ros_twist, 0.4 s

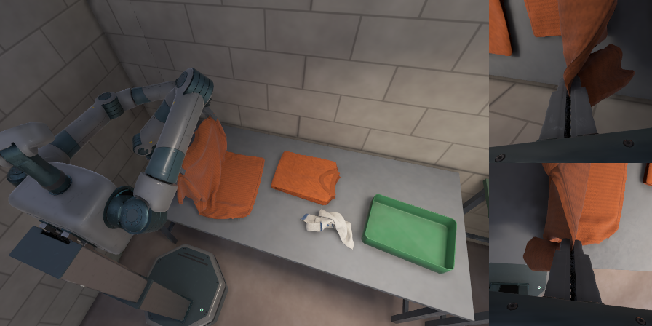R 393 -105 355, 20 -25 -95, 0 -97 26, 3. L 766 -107 342, 20 -35 -92, -8 93 -37, 3. Base. Camera -103 -705 1342, 51 27 -81, 34 -94 -10

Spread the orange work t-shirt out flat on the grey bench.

right_twist: {linear: {x: 0.001, y: -0.034, z: 0.001}, angular: {x: 0.00, y: 0.00, z: 0.00}}
right_gripper: {position: 0.000}
left_twist: {linear: {x: 0.001, y: -0.036, z: -0.001}, angular: {x: 0.00, y: 0.00, z: 0.00}}
left_gripper: {position: 0.000}
cmd_vel: {linear: {x: -0.001, y: 0.035}, angular: {z: 0.001}}
